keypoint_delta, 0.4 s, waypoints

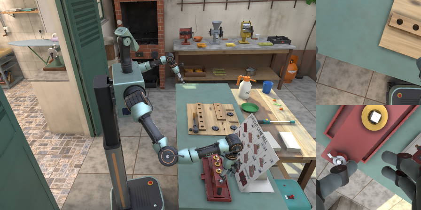R 335 950 771, 0 100 0, 78 0 62, 32, tips 0 -23 145, 12 25 146, -12 25 147. L 178 848 1773, 43 90 9, 20 0 -98, 126, tips 0 75 145, 12 -74 147, -12 -74 147. Base. Camera 1100, -2 53 85, 100 4 0

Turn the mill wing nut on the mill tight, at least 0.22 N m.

R485501476498500497505499503t500498501i500500500m500500500 L500499499500501500500501500 B500500500
